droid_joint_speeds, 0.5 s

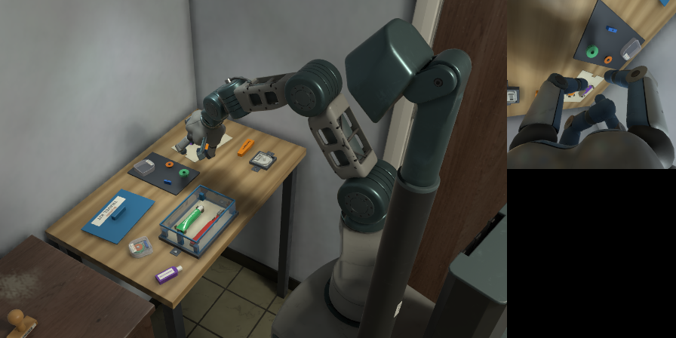R joints 53 -65 29 96 11 22 10, 709 -77 896, 54 -7 -84, 83 -6 55, 25, tips 0 -22 158, 43 0 158, 0 22 158, 24 0 99. Torso joints 529. Base. Camera -260 649 1827, 54 -54 -65, -70 -71 0

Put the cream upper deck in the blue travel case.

[-0.13, 0.52, 0.45, -0.65, -0.27, 0.27, 1.37, 0.85, 0.000, 0.000, 0.000, 0.000, 0.000, 0.000, 0.000, 0.000, 0.000, 0.000, 0.000, 0.000, 0.001, 0.000, 0.000, 0.000]
